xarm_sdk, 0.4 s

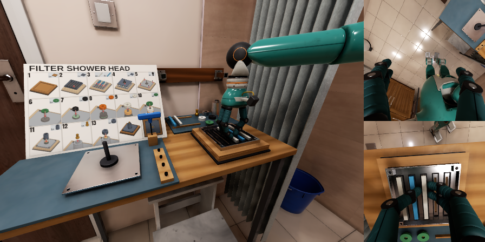R 276 -487 50, -7 6 -100, 55 84 1, 11, tips 0 -14 146, 12 13 147, -12 14 147. L 342 184 389, 0 0 -100, 0 -100 0, 126, tips 0 75 145, 12 -74 147, -12 -74 147. Base. Head -52 22. Camera 165 -73 251, 58 -73 -37, -78 -62 0
right.set_servo_cartesian([276.5, -486.9, 50.4, 179.6, -5.3, 146.8])
right.set_gripper_position(71)
right.move_thumb(0.0, -14.3, 145.6)
right.move_index(11.5, 13.2, 146.8)
right.move_middle(-11.5, 13.5, 146.9)
left.set_servo_cartesian([341.7, 183.9, 389.1, 180.0, 0.2, 0.0])
left.set_gripper_position(850)
left.move_thumb(0.0, 75.1, 145.4)
left.move_index(11.5, -74.0, 146.6)
left.move_middle(-11.5, -74.0, 146.6)
base.move(0.0, 0.0, 0.0)
head.move(-51.6, 21.9)

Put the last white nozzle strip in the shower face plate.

right.set_servo_cartesian([277.3, -486.5, 53.4, 179.6, -5.3, 146.8])
right.set_gripper_position(98)
right.move_thumb(0.0, -15.8, 145.8)
right.move_index(11.5, 14.9, 146.9)
right.move_middle(-11.5, 15.2, 147.0)
left.set_servo_cartesian([341.5, 183.9, 389.0, 180.0, 0.2, 0.0])
